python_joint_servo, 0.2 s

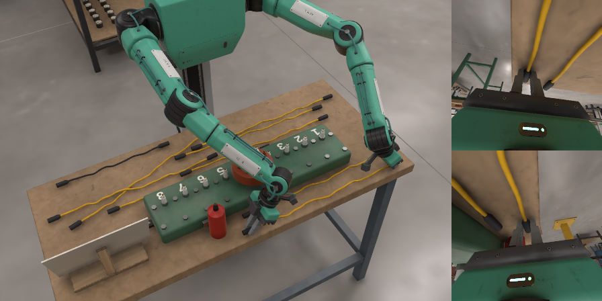R joints 81 -1 -122 37 87 -83 -47, 758 -153 17, 1 -49 -87, 100 -1 1, 16. L joints 84 26 -122 48 81 -74 -59, 752 432 15, -1 51 -86, -100 -2 0, 16. Torso joints 724. Base. Camera 1542 -560 1320, -63 27 -72, 44 90 -5
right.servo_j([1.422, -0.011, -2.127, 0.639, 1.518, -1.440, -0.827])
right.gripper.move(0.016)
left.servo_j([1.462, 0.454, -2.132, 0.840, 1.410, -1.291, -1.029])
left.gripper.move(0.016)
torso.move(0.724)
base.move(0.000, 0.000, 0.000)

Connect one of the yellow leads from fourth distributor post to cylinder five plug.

right.servo_j([1.483, 0.031, -2.138, 0.743, 1.560, -1.428, -0.762])
right.gripper.move(0.000)
left.servo_j([1.514, 0.491, -2.142, 0.908, 1.448, -1.293, -1.003])
left.gripper.move(0.000)
